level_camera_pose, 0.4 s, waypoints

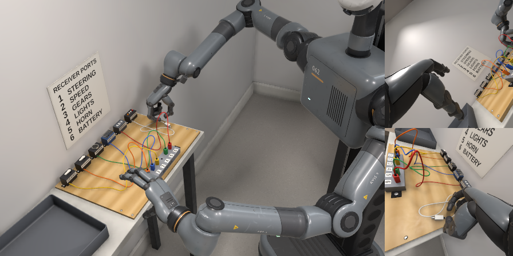R -154 907 1198, 17 97 -20, -94 10 -32, 4, tips 17 32 107, 25 61 109, 6 44 75, -13 40 66. L -172 778 709, -75 50 43, 24 82 -52, 96, tips 17 13 122, 29 -106 123, 6 -107 125, -18 -107 121. Camera 929, -3 62 78, 100 5 0
R462727549517597480406510468004t500500500i500500500m500500500r500500500 L457695427425550543524582448096t500500500i500500500m500500500r500500500

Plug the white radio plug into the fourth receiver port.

R462728550520595477406513469004i500501499 L457694427
